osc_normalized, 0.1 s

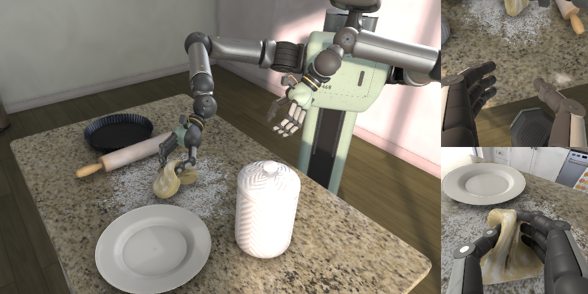R 718 -475 67, 89 -18 -42, -12 -98 15, 21, tips 0 -23 145, 23 12 145, 0 15 147, -23 15 146. L 512 -206 141, 37 -53 -76, -82 -57 0, 58, tips 0 39 145, 23 -36 147, 0 -36 147, -23 -36 147. Camera 1489 -129 686, -81 -21 -55, -26 97 2

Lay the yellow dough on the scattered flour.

[-0.001, -0.001, -0.013, 0.000, 0.000, 0.000, 0.90, 0.000, 0.000, 0.000, 0.000, 0.000, 0.000, 0.000, 0.000, 0.000, 0.000, 0.001, 0.007, 0.000, 0.000, 0.000, 0.000, 0.000, 0.000, 0.08, 0.000, 0.000, 0.000, 0.000, 0.000, 0.000, 0.000, 0.000, 0.000, 0.000, 0.000, 0.000]
